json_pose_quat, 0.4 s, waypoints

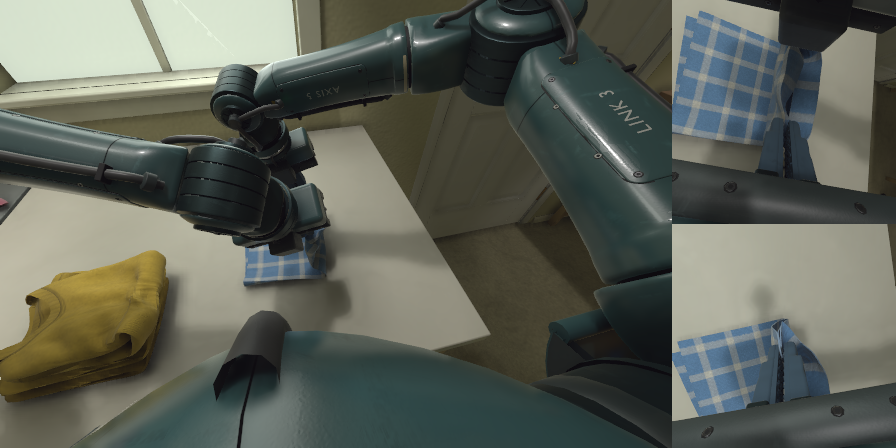R 495 -44 893, 18 -30 -93, -7 -95 30, 3. L 376 -32 913, 46 -30 -84, -11 -95 28, 4. Base. Head -14 49. Camera 105 -18 1227, 64 -16 -75, -24 -97 0
{"right": {"position": [0.495, -0.044, 0.893], "rotation": [0.153, 0.983, -0.019, 0.096], "gripper": 0.003}, "left": {"position": [0.376, -0.032, 0.913], "rotation": [0.150, 0.959, -0.019, 0.241], "gripper": 0.004}, "base": [0.000, 0.000, 0.000], "head": [-0.239, 0.848]}

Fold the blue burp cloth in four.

{"right": {"position": [0.498, -0.006, 0.870], "rotation": [0.201, 0.974, -0.025, 0.104], "gripper": 0.001}, "left": {"position": [0.379, 0.014, 0.886], "rotation": [0.196, 0.950, -0.025, 0.242], "gripper": 0.003}, "head": [-0.241, 0.847]}
